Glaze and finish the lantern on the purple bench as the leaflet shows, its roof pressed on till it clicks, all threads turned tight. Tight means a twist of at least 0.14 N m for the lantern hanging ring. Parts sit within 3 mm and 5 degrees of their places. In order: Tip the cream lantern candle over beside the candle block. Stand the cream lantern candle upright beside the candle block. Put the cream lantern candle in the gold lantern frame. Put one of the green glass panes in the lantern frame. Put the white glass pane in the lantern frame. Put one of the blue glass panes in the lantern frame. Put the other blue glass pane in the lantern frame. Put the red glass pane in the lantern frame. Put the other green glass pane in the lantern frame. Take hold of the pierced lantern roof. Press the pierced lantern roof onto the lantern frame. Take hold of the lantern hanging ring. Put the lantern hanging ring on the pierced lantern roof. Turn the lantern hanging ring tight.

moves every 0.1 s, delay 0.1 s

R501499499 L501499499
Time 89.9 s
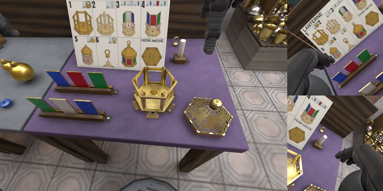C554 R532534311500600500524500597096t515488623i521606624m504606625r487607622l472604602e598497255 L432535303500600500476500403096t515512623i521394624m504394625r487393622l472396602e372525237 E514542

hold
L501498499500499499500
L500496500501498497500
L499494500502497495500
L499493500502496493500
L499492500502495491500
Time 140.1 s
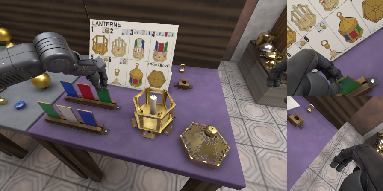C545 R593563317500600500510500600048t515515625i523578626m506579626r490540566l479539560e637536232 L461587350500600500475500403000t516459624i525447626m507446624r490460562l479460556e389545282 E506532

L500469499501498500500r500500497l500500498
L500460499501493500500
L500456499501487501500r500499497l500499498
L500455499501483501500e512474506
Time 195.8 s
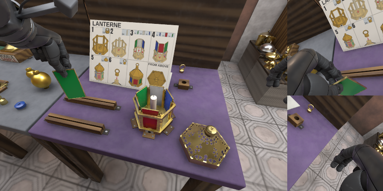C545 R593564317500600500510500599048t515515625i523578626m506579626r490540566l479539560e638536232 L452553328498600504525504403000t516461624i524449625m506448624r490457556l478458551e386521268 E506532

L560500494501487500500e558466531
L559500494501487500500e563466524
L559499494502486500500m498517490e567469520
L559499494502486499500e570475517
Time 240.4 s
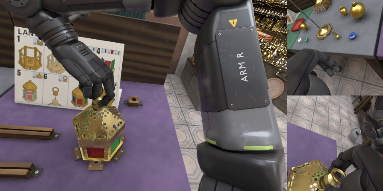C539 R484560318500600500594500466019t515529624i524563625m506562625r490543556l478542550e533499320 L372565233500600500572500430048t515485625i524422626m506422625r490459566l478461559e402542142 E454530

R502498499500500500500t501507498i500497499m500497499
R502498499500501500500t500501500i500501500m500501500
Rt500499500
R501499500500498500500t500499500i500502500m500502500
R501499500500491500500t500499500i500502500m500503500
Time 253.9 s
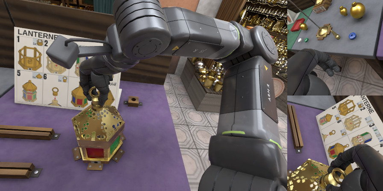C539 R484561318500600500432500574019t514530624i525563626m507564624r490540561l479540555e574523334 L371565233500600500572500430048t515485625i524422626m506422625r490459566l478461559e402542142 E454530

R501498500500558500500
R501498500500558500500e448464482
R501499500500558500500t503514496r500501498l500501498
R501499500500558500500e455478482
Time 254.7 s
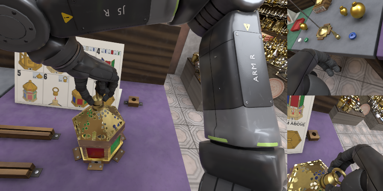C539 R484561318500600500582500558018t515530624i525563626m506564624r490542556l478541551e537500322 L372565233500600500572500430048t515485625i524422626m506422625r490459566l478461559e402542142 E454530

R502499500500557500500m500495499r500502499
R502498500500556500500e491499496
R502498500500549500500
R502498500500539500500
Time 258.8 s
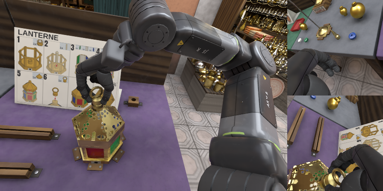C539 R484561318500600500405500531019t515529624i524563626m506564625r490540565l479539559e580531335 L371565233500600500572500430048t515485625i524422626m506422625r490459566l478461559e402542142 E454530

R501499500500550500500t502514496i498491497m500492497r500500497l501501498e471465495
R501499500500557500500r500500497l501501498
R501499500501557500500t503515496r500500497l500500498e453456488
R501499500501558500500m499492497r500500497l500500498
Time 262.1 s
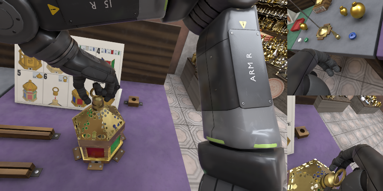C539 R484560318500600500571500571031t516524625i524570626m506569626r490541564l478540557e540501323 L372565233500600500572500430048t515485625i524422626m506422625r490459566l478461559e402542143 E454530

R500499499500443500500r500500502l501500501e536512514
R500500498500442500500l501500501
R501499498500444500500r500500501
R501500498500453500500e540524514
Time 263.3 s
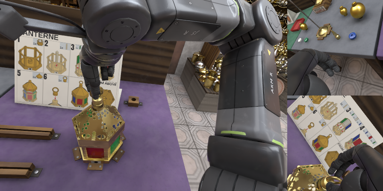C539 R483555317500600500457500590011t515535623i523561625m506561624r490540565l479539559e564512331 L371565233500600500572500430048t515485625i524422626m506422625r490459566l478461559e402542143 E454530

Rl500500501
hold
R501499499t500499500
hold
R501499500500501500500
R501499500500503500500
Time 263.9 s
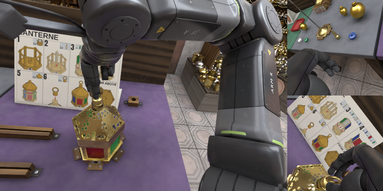C539 R483554317500600500457500591013t515533624i524561626m506561625r490540566l479539560e564512331 L371565233500600500572500430048t515485625i524422626m506422625r490459566l478461559e402542143 E454530

R501499500500506500500
R501499500500509500500
R501499500500515500500
R501499501501522500500e483485492
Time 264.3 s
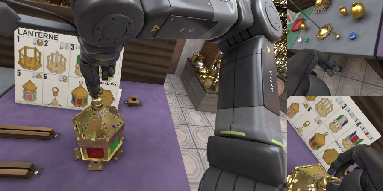C539 R483554317500600500467500594013t515533624i524561626m506561625r490540566l479539560e562511330 L371565233500600500572500430048t515485625i524422626m506422625r490459566l478461559e402542143 E454530

R501499501501527500500
R501499501500528500500
R501499500500528500500
R502500501500528500500e479486490
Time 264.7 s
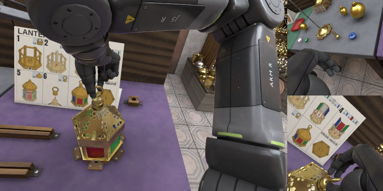C539 R483554318500600500502500600014t515533624i524561626m506561626r490540566l479539560e555505327 L372565233500600500572500430048t515485625i524422626m506422625r490459566l478461559e402542143 E454530

R502499501500528500500
R502499501500528500500
R502500501500528500500m500498499
R502500501500529500500
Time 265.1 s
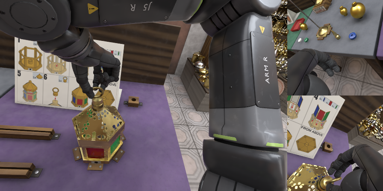C539 R483555318500600500540500592015t514531625i524561626m506563626r490540566l479539560e546500324 L371565233500600500572500430048t515485625i524422626m506422625r490459566l478461559e402542143 E454530

R503499500500527500500t503502500m500497499e485494492
R503499500500524500500t504503500m500496499
R503499500500520500500
R503500500500516500500t505505499m499494498e492496494
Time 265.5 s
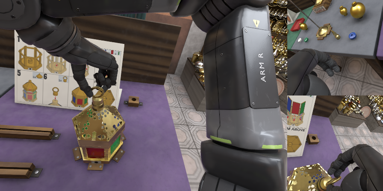C539 R483554318500600500569500572018t512530625i524561626m508564626r490540566l479539560e540498320 L372565233500600500572500430048t515485625i524422626m506422625r490459566l478461559e402542142 E454530

R502500500500511500500t506506499
R502500499m498493498
R502500499500499500500t508507498m498492497
R502500499500493500500
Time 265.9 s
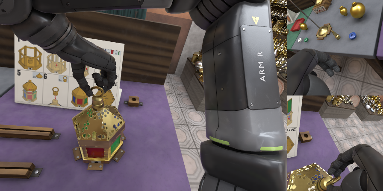C539 R483554319500600501578499563018t512530625i524561626m508564626r490540566l479539560e538497319 L372565233500600500572500430048t515485625i524422626m506422625r490459566l478461559e402542142 E454530

R502500499499487500500t509508498m498492497
R502499499499482501500m498491497
R501499499500483501500
R501499499500490500500t507508498m498492496
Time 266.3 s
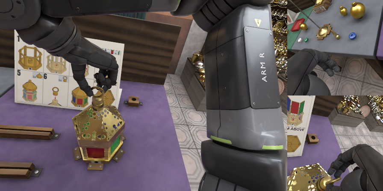C539 R483554318500600500565500576016t515531624i524561626m506562626r490540566l479539560e540498320 L372565233500600500572500430048t515485625i524422626m506422625r490459566l478461559e402542142 E454530

Rt506508498m499492496e501498498
Rt506509498
hold
R502499499500499501500t506505499i500504500m500496497
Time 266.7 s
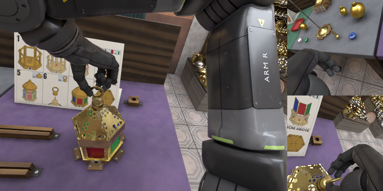C539 R483554318500600500560500580014t516532624i524561626m506562625r490540566l479539560e542497320 L372565233500600500572500430048t515485625i524422626m506422625r490459566l478461559e402542142 E454530

R502499500500494501500t505504499
R501499500500487500500t505503499m499496497
R501499499500479500500i500501500m499497498
R501499499500474500500t503502499
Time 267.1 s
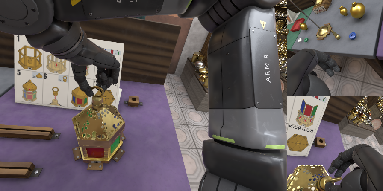C539 R483554318500600500550500587015t517533624i524564626m506561624r490540566l479539560e543498321 L372565233500600500572500430048t515485625i524422626m506422625r490459566l478461559e402542142 E454530

R501498499500475500500t502501499m500498499e517505506
R501497499500479500500t500499500m500499500
R501488499500487500500t498498500m501503501
R503479500t496494501i500502500m501507502
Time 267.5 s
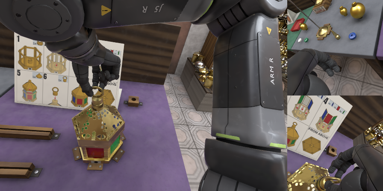C539 R483554318500600500520500598014t519533623i524564626m505560623r490540566l479539560e549500323 L372565233500600500572500430048t515485625i524422626m506422625r490459566l478461559e402542142 E454530

R511472505500498501500t496488501i500508500m501512502
R522472509500498501500t497484501i500513500m500515501
R536480515500497500500t499482500i500517500m500517500e540509503
R546489519500495500500t500487500m500513500e549518506
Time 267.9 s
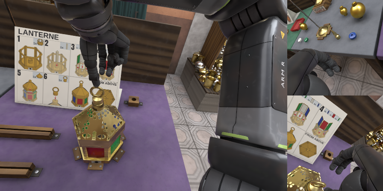C539 R488544320500600500516500599040t515520625i524574626m506574625r490540566l479539560e556501323 L372565233500600500572500430048t515485625i524422626m506422625r490459566l478461559e402542143 E454530

R551494522500494500500m500507500e554527508
R552496522500494500500t500497500e553533506
R545497520500495500500e546529500
R528498512
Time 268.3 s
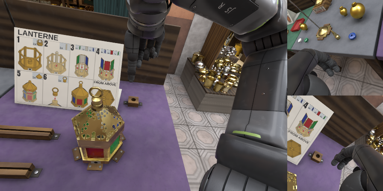C539 R507542329499600500508500600059t515510625i524584626m506584625r490540566l479539560e576511326 L371565233500600500572500430048t515485625i524422626m506422625r490459566l478461559e402542142 E454530

R510498504501499499500
hold
hold
hold
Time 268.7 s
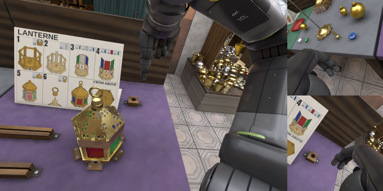C539 R512541331500600500506500600060t515509624i524584626m506584625r490540566l479539560e584515326 L371565233500600500572500430048t515485625i524422626m506422625r490459566l478461559e402542143 E454530

hold
hold
hold
hold
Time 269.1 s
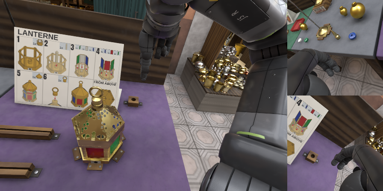C539 R512541331500600500506500600060t515509624i524584626m506584625r490540566l479539560e583515325 L371565233500600500572500430048t515485625i524422626m506422625r490459566l478461559e402542143 E454530

hold
hold
hold
hold
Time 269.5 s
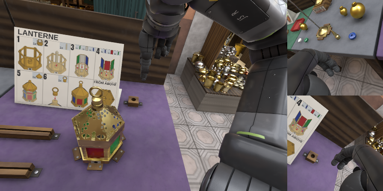C539 R512541331500600500506500600060t515509624i524584626m506584625r490540566l479539560e583515326 L371565233500600500572500430048t515485625i524422626m506422625r490459566l478461559e402542143 E454530

done
